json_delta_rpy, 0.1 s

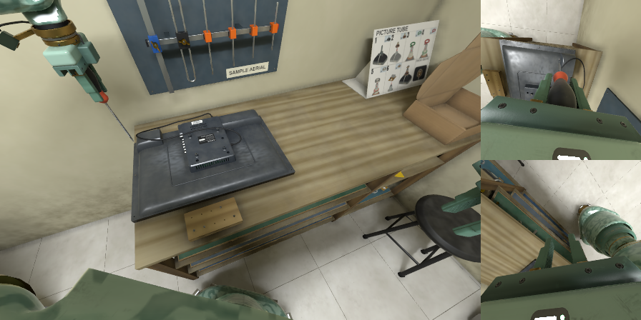R 355 -328 968, -1 1 -100, -100 0 1, 30. L 530 474 997, 0 2 -100, 91 42 1, 35. Base. Head 11 53. Camera 183 15 1263, 59 12 -80, 20 -98 0

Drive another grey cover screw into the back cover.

{"left": {"position": {"x": 7.9, "y": 12.9, "z": -12.6}, "rotation": {"roll": -0.1, "pitch": 0.0, "yaw": 2.8}, "grip": 0.00}}
